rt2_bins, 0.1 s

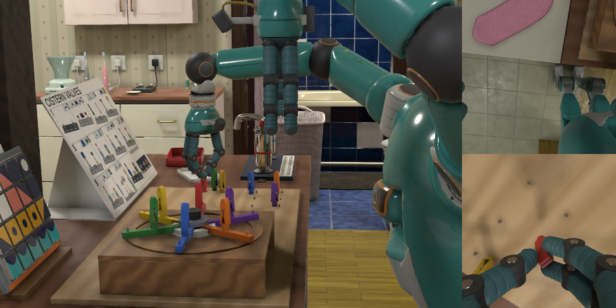R 510 -418 83, -1 0 -100, 78 63 -1, 2, tips 0 -9 145, 12 11 146, -12 9 146. L 344 296 324, 0 0 -100, 0 -100 0, 126, tips 0 75 145, 12 -74 147, -12 -74 147. Base. Camera 353 1223 466, 6 -98 -20, -100 -6 -2

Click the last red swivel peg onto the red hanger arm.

0 128 128 134 128 128 128 255 128 128 128 128 128 128 128 128 128 128 128 128 128 128 128 0 128 128 128 128 128 128 128 128 128 128 128 128
